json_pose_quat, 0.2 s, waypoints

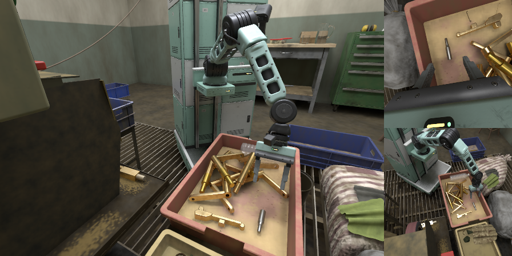R 861 -197 130, 32 -29 -90, -68 -73 0, 70. Camera 1241 -556 538, -87 25 -42, 28 96 -1
{"arm": {"position": [0.861, -0.197, 0.130], "rotation": [0.079, 0.908, -0.357, 0.205], "gripper": 0.070}}

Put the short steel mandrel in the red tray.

{"arm": {"position": [0.855, -0.192, 0.162], "rotation": [0.080, 0.908, -0.357, 0.203]}}
